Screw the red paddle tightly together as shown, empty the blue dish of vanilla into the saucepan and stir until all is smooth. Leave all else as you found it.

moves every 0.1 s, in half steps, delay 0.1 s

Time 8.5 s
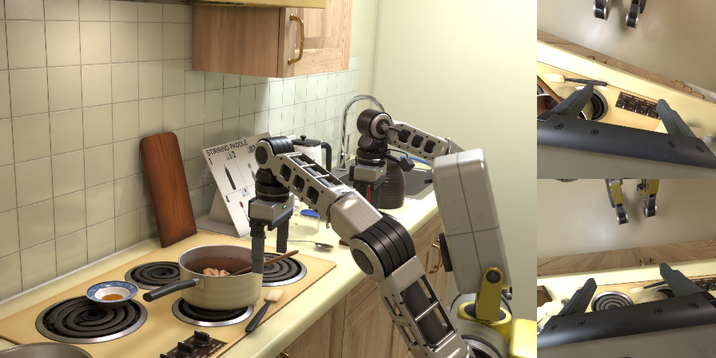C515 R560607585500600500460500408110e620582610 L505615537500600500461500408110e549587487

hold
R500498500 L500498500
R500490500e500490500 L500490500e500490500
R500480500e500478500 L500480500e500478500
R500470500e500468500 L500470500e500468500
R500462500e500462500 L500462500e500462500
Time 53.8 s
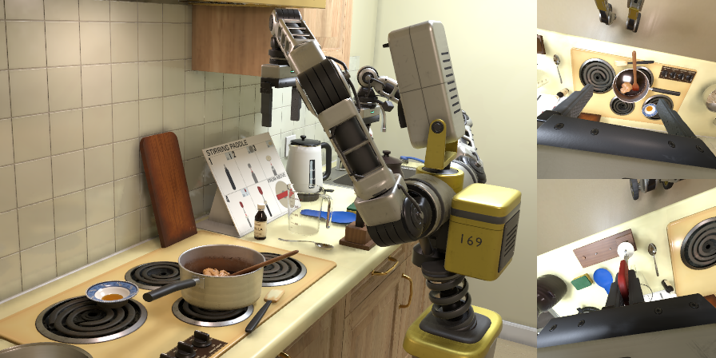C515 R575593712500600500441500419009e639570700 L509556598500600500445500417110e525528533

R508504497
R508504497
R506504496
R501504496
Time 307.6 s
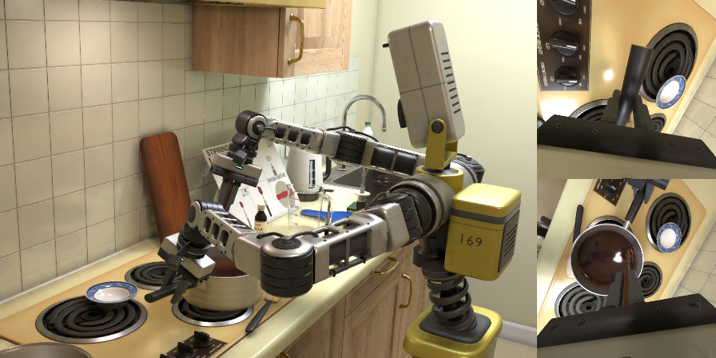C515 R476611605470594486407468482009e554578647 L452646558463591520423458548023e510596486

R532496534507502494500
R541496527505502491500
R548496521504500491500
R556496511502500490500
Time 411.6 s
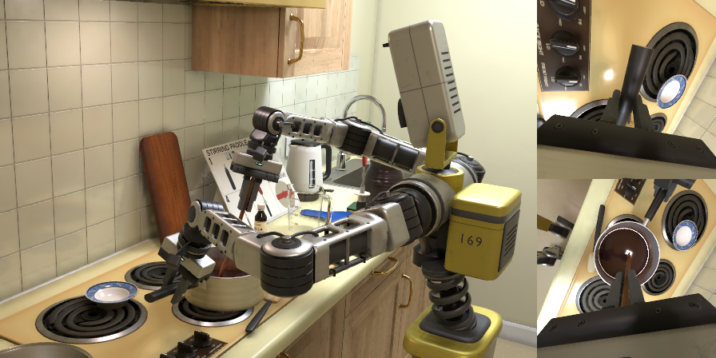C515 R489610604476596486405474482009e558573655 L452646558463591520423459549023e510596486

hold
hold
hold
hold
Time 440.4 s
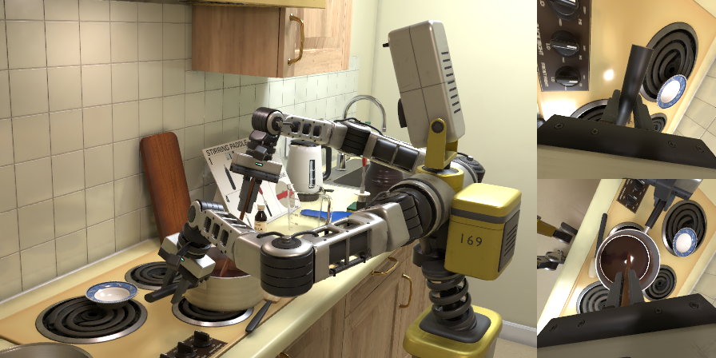C515 R490609600478596481405474481009e558573654 L452646558463591519423459549023e510596486

hold
hold
hold
hold
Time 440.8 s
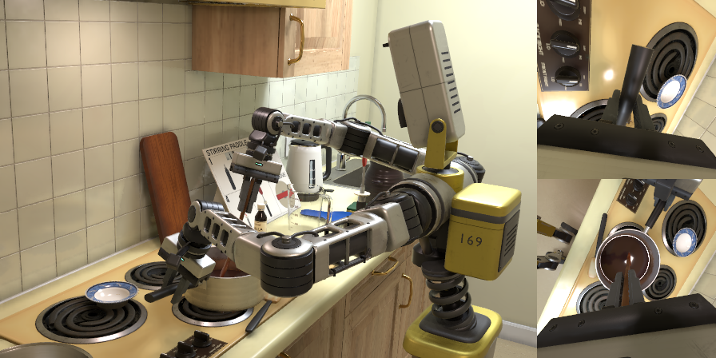C515 R490609600478596481405474481009e558573654 L452646558463591519423459549023e510596486

hold
hold
hold
hold
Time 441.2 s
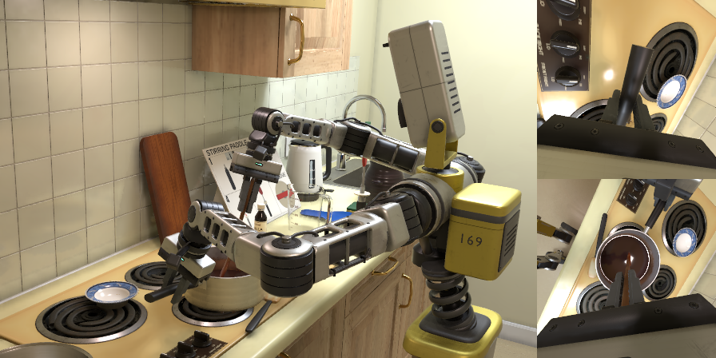C515 R490609600478596481405474481009e558573654 L452646558463591519423459549023e510596486

hold
R499500519504502500500
R503500536506502500500
R523498535506502496500
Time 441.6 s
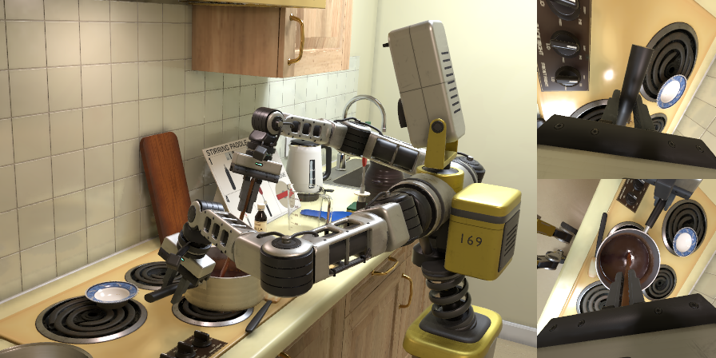C515 R490609603478596483405474481009e558573656 L452646558463591519423459549023e510596486

R546496520504500491500
R549496491500498489500
R537498465495498492500
R505500448490498498500
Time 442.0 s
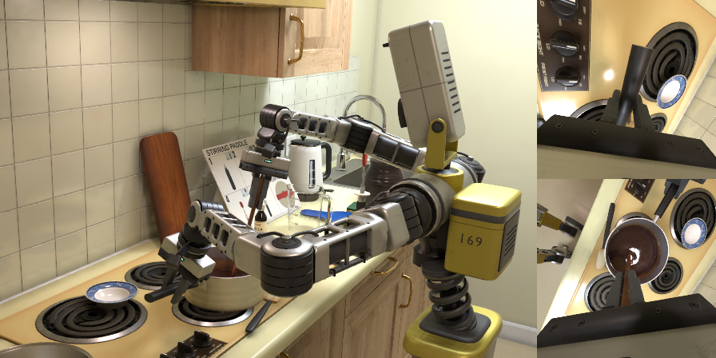C515 R498609605482597484404479481009e560572660 L452646558463591520423459549023e510596486

R474502451490498503500
R452506475495500507500
R442506499500502511500
R453504531505502510500
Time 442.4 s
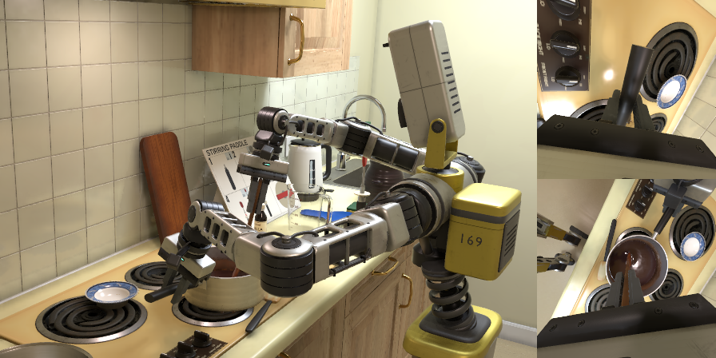C515 R492609597481596479405477481009e557573652 L452646558463591519423459549023e510596486

R474502550508502507500
R503502557510504502500
R533500547510502495500
R553494525507500492500
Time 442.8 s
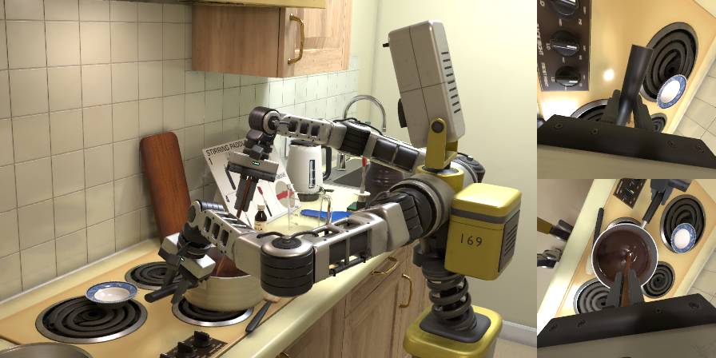C515 R489610606477596484405474482009e559573658 L452646558463591520423459549023e510596486

R558494499502500490500
R548496471495500490500
R530498451490498492500
R503500443490498498500
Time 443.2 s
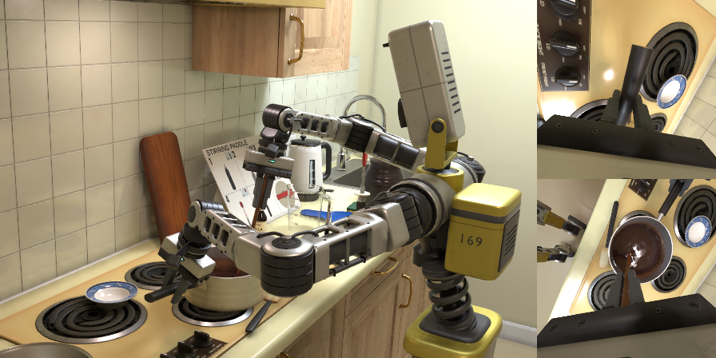C515 R500609604483597484404481481009e560572660 L452646558463591520423459549023e510596486

R475502447490498505500
R454504465493498508500
R441504486498500512500
R442504512502502511500
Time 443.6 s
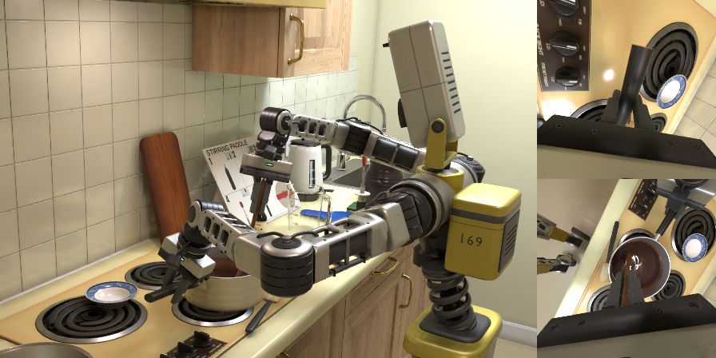C515 R494609595481596478405477481009e557574652 L452646558463591519423459549023e510596486

R452504535505502508500
R475502553509502505500
R499500558510502502500
R525496553510502497500
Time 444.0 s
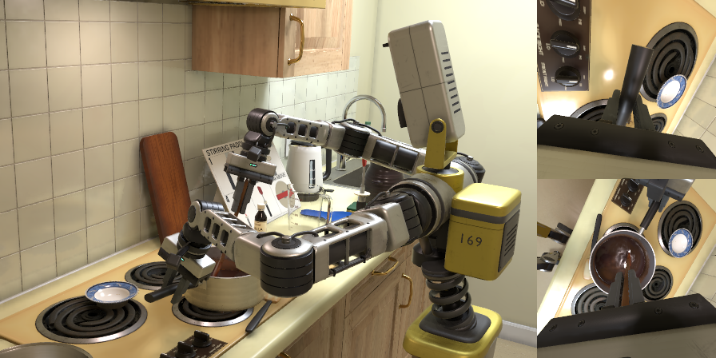C515 R486610603475595482406472481009e558573654 L452646558463591519423459549023e510596486

R545496539507502492500
R559496519504502489500
R562496496501500487500
R551496473495498490500
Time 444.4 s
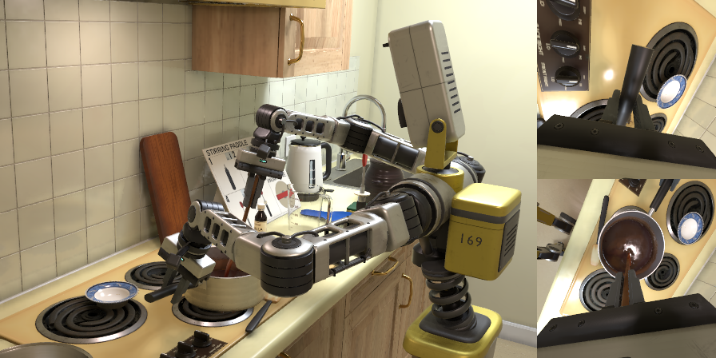C515 R496609610481597487404478481009e561572662 L452646558463591520423459549023e510596486

R537496454490498492500
R514498443489498496500
R489502440489498502500
R464504449491498507500
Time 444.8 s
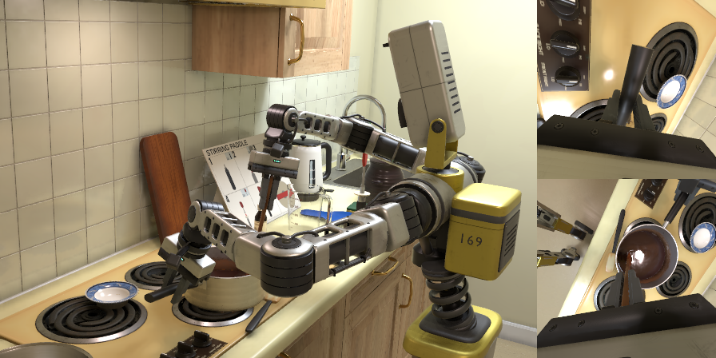C515 R502608600485597480404481481009e559573658 L452646558463591520423459549023e510596486

R448504467494498510500
R440504489498500510500
R439506508502502511500
R448504529505502510500
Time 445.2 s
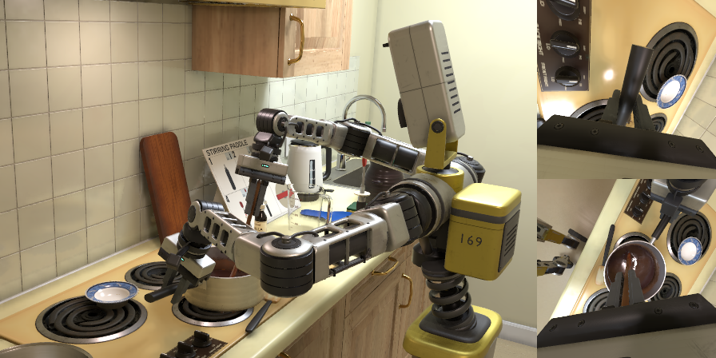C515 R491609594479595477405475481009e556574650 L452646558463591519423459549023e510596486

R464504548508502507500
R486500559509504504500
R509498559511504500500
R533496552508502495500
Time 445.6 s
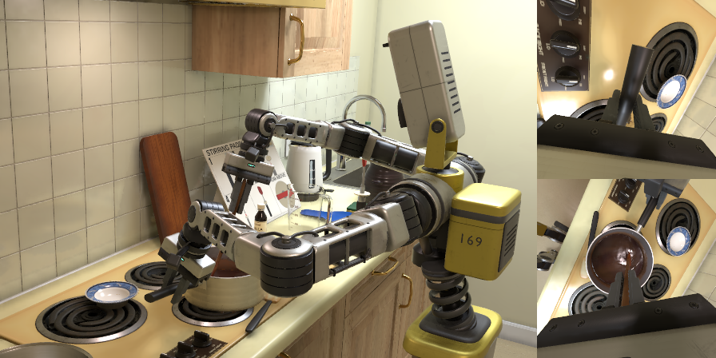C515 R485610604474595483406472482009e558573654 L452646558463591520423459549023e510596486

R549496539508502490500
R560494517504500489500
R561494498501498487500
R554496478495498490500
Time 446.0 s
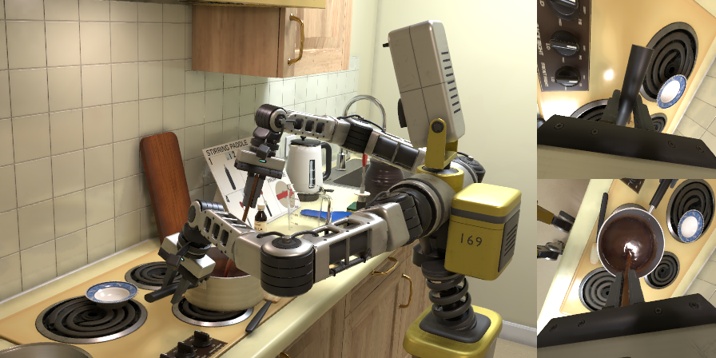C515 R495609611480597488404478481009e561572662 L452646558463591520423459549023e510596486

R543498461493498491500
R525498447490498494500
R505498442488498498500
R483502444490498503500
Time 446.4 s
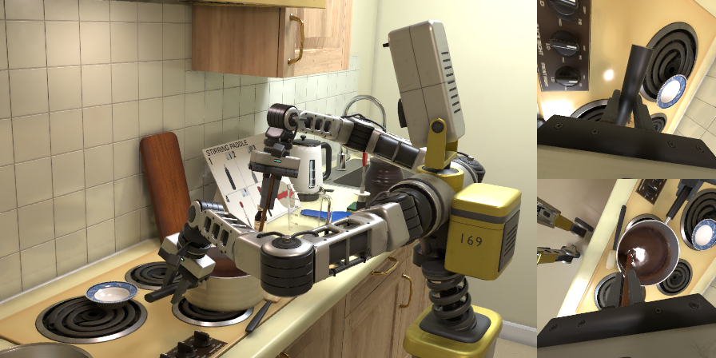C515 R503608602486597482403482481009e560572660 L452646558463591520423459549023e510596486

R463504451491500507500
R448504467494500510500
R441504486498500512500
R440506505500500511500
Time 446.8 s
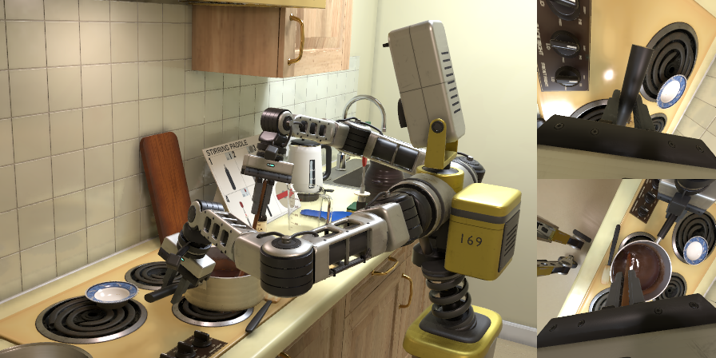C515 R495609593481595476405477481009e557574652 L452646558463591519423459549023e510596486

R442506522505502510500
R455504543507502509500
R472500556509502505500
R498498561510504502500
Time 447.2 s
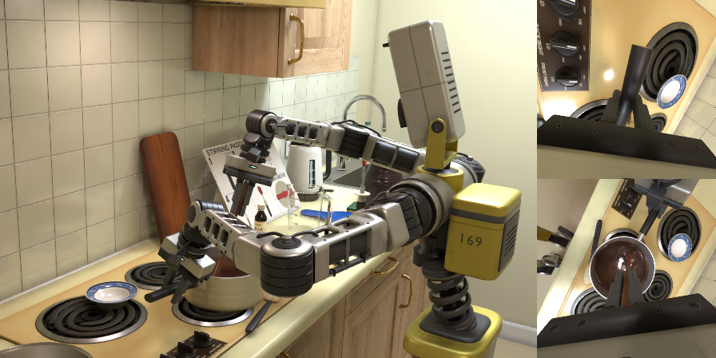C515 R484610599475595480406471481009e556574650 L452646558463591519423459549023e510596486

R521498557511504498500
R539496548509502493500
R551496535506500490500
R559494514502500488500
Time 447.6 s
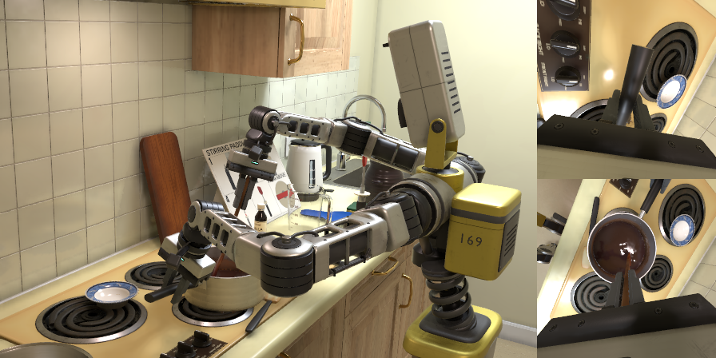C515 R489609610477596487405475481009e560572659 L452646558463591520423459549023e510596486

R559494497500500489500
R554496478495500490500
R542498463493498491500
R521498450491498495500
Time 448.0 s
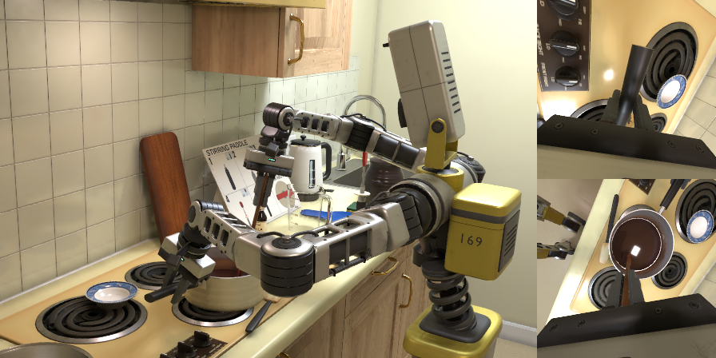C515 R501609609484598486403482481009e562572663 L452646558463591520423459549023e510596486

R500500444489498500500
R486502454490498503500
R482502469494498504500
R487500484
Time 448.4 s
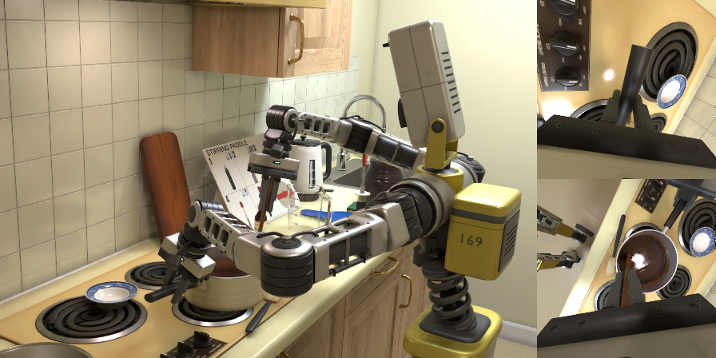C515 R501609598485597479404481481009e559573658 L452646558463591520423459549023e510596486

hold
hold
hold
hold
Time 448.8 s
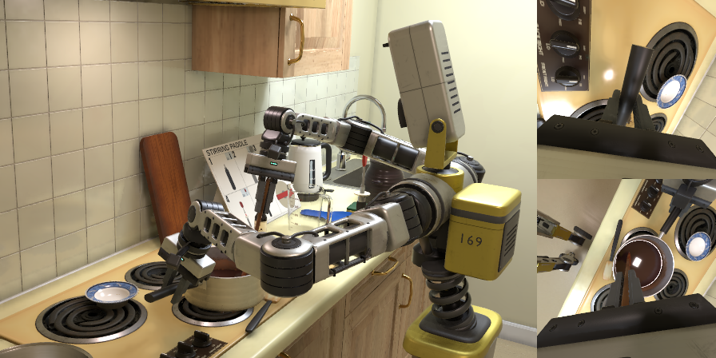C515 R500609597484596479404480481009e559573658 L452646558463591520423459549023e510596486

hold
hold
hold
hold
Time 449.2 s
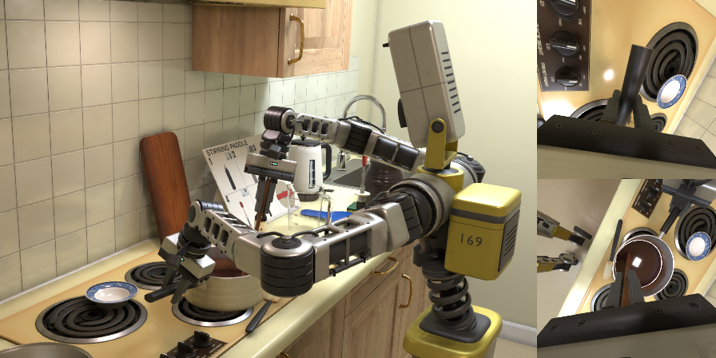C515 R500609597484596479404480481009e559573658 L452646558463591520423459549023e510596486

hold
hold
hold
hold
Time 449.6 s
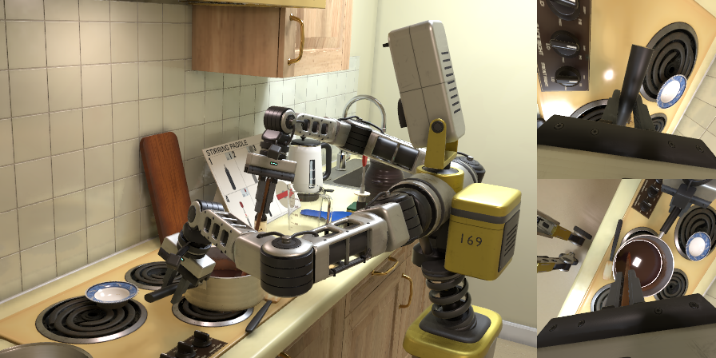C515 R500609597484596479404480481009e559573658 L452646558463591520423459549023e510596486

hold
hold
hold
hold
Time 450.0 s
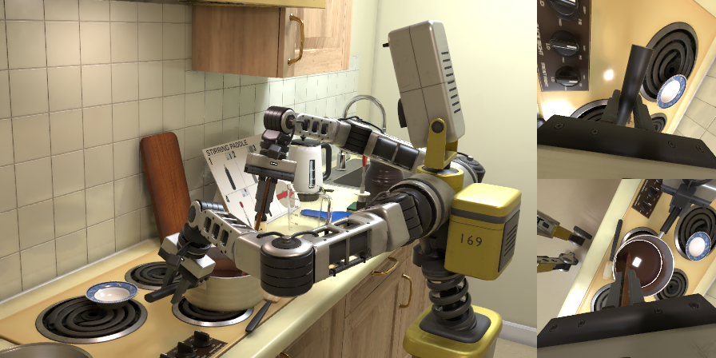C515 R500609597484596479404480481009e559573658 L452646558463591520423459549023e510596486

hold
hold
hold
hold
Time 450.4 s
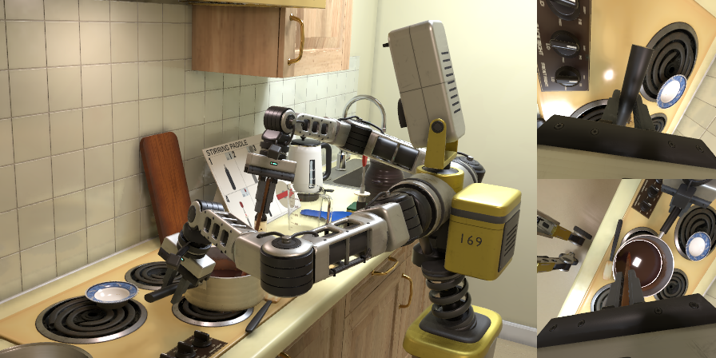C515 R500609597484596479404480481009e559573658 L452646558463591520423459549023e510596486

hold
hold
hold
hold
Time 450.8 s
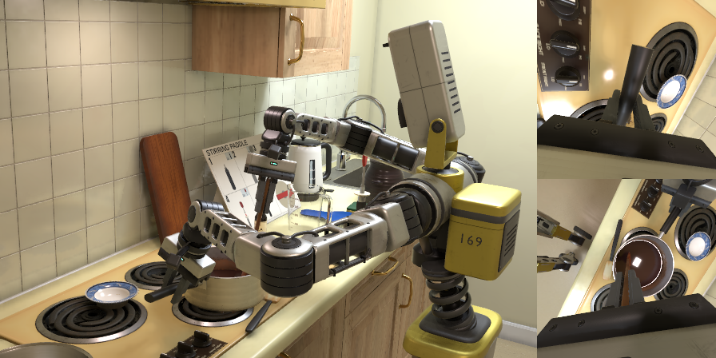C515 R500609597484596479404480481009e559573658 L452646558463591520423459549023e510596486

hold
R482502485497500503500
R463504473495500507500
R446504479496500509500
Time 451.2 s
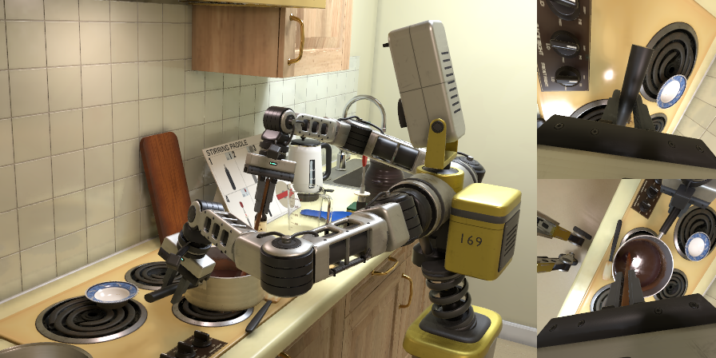C515 R497609595483596477404478481009e558573654 L452646558463591520423459549023e510596486

R437506497500500511500
R440506522504502512500
R454504542507502509500
R475500559509504505500
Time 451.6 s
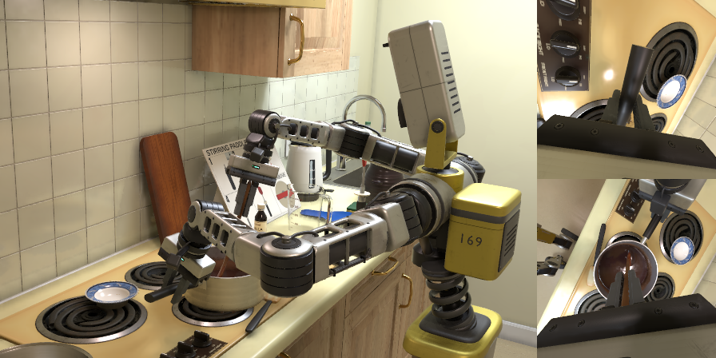C515 R485610596475595479406471481009e556574649 L452646558463591520423458549023e510596486

R499500564511504500500
R524498559510502495500
R543496549509502493500
R557494531506502490500
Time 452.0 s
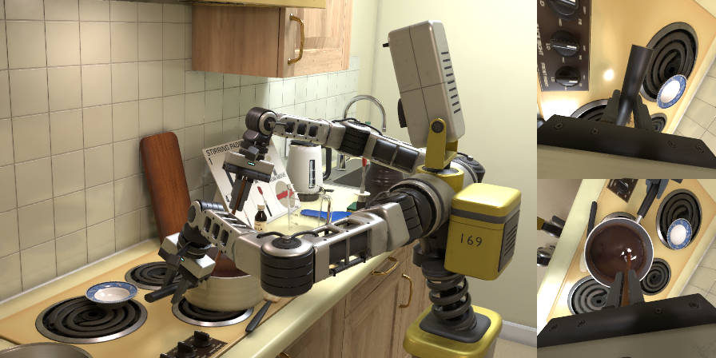C515 R486610609476596486405473481009e559573657 L452646558463591520423458549023e510596486

R564494512502500488500
R563494492498498489500
R557496475495498490500
R542498458493498491500
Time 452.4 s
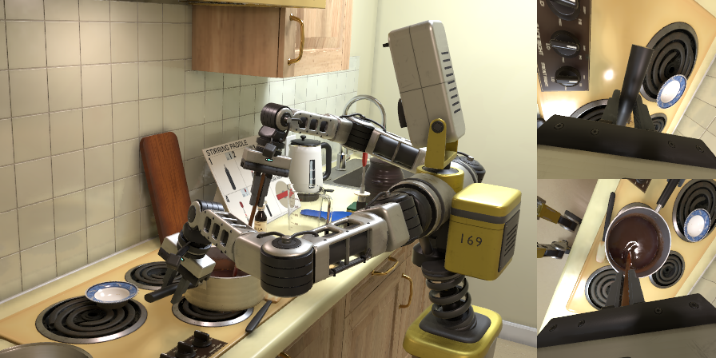C515 R500609610483598487404480481009e562571664 L452646558463591520423458549023e510596486

R526498446490498494500
R502500439490498498500
R482502441489498502500
R464502449491500507500
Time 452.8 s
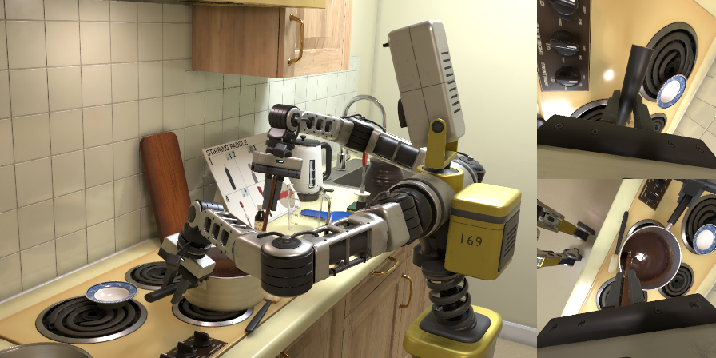C515 R503608599486597480404482481009e560572659 L452646558463591520423459549023e510596486

R450504463492500510500
R441504481496500511500
R436506499499500513500
R439506519504502512500
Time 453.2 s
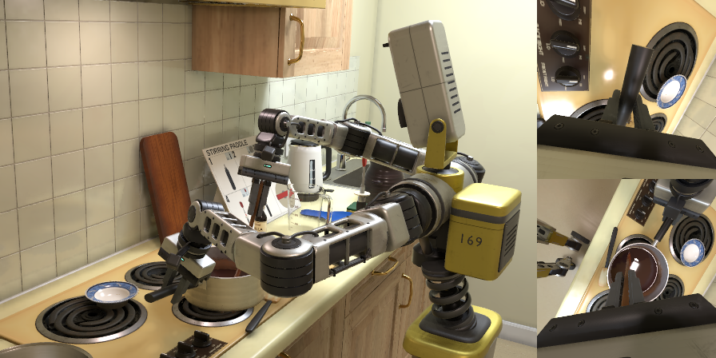C515 R492609592480595476405475482009e556574651 L452646558463591520423459549023e510596486

R448506540507502509500
R467502556510502506500
R488500564512504502500
R515496562511504498500
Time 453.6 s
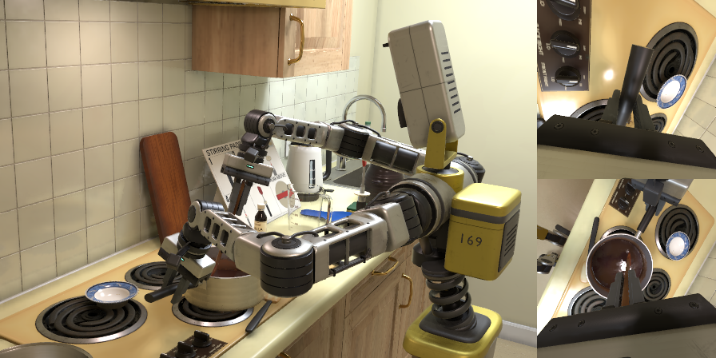C515 R483610601474595481406471481009e556574651 L452646558463591520423459549023e510596486

R537496553508502495500
R554494538505502491500
R563494520504500489500
R563494497501498487500
